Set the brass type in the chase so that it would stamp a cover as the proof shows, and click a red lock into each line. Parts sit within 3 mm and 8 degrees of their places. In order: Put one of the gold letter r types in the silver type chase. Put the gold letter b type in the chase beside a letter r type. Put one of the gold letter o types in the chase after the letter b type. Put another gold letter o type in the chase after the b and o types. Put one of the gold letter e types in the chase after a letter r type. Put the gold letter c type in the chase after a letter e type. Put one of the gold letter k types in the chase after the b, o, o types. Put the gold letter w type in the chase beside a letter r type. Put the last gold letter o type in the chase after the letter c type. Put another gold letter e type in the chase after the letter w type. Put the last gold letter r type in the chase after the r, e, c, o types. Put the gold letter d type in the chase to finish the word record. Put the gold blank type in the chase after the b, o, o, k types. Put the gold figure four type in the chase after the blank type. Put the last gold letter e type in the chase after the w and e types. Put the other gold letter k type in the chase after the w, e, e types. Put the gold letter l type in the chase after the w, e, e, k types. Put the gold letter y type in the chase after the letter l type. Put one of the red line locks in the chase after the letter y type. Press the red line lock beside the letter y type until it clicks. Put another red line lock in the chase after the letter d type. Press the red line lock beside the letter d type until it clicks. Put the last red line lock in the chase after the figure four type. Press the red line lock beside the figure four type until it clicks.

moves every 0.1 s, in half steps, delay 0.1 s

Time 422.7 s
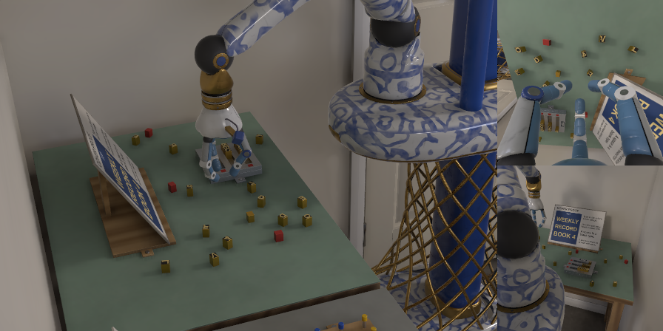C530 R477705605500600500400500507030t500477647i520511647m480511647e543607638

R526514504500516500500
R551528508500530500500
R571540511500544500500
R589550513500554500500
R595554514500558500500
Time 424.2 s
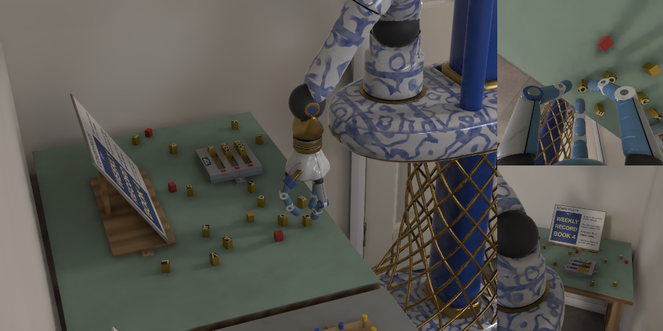C530 R521735612500600499447500585030t500477647i520511647m480511647e565606630

hold
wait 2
R502508502502502500500
R504516503
R504524503500502500500
R502526502t500503500i498499500m504498499
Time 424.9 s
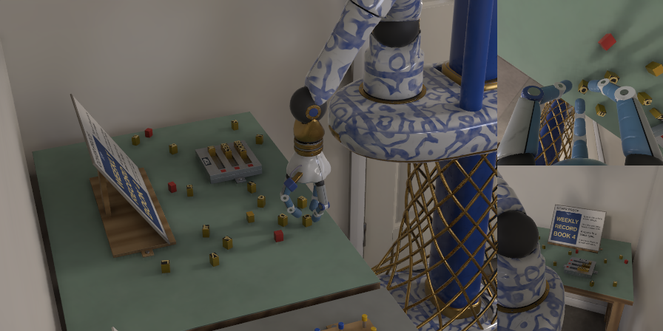C530 R521738612500600500447500585030t500477647i520511647m480511647e564608629

R500518502t500508500i493496500m506497499
R500510500t500505500i491495500
Rt500505500i496497500m504498500
Rt500501500i499499499m501500500
Rt500504498i495498497m505498498
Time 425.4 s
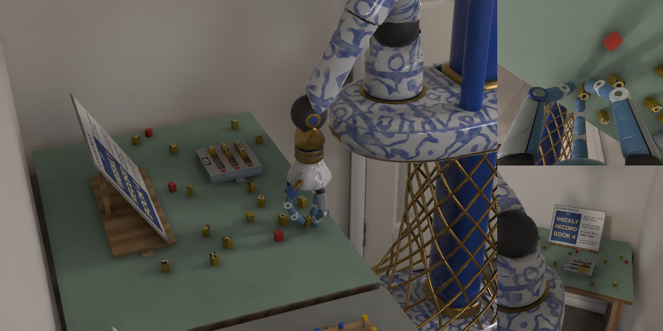C530 R521741613500600500448500585018t500483647i514508647m484509647e563609628

Rt500506497i491495495m509495495
Rt500507496i489494494m511494494
hold
hold
R500484500t500501500i491498496m509498496
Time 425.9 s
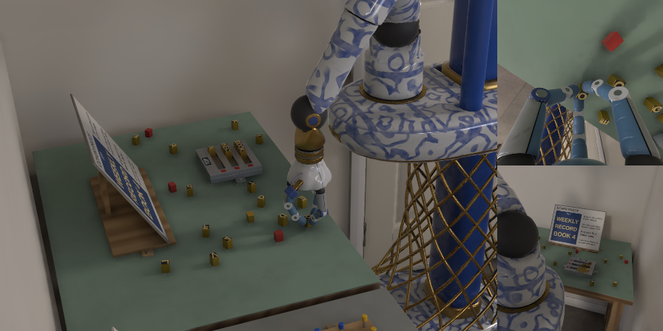C530 R521741613500600500448500585010t500490643i514504645m485505645e563609628

R500466502t500500501i492499497m508499497
R499448504t500499501i493500498m507500498
R494438511502502498500i494500498m506500498
R481450532503504496500t500499500i494500498m505500498
R465470558503506496500t500498500
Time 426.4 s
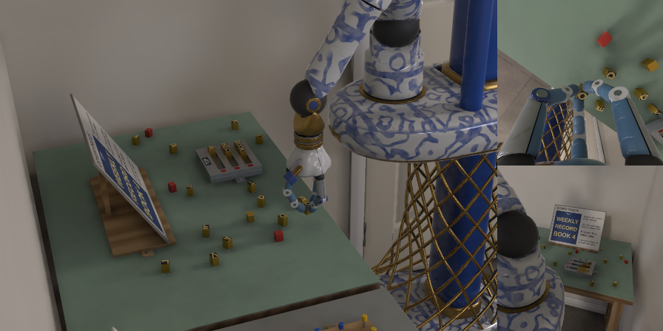C530 R521730614500600500448500586012t500489644i514505646m485506646e566602634

R447488583503508494500i495500498m505500498
R436494602505510493500e439500517
R431498611505510491500m505500498e431508516
R431500613505512491500i495500498
R428500615505512491500t500500501m504500499
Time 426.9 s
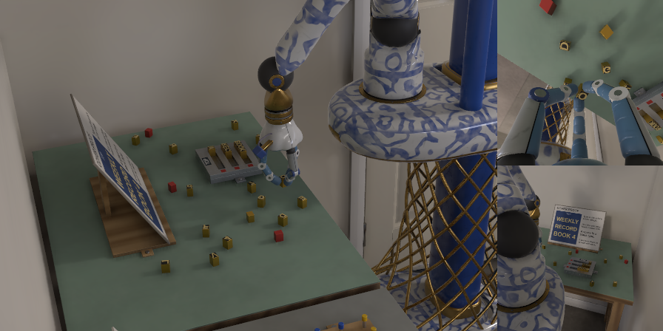C530 R505727638507600503456501590013t500487644i514505646m485506646e550602640

R428498615505512493500
R428500615507510493500
R431502613507510493500
R436508606507510493500i496500499
R444514595505510495500
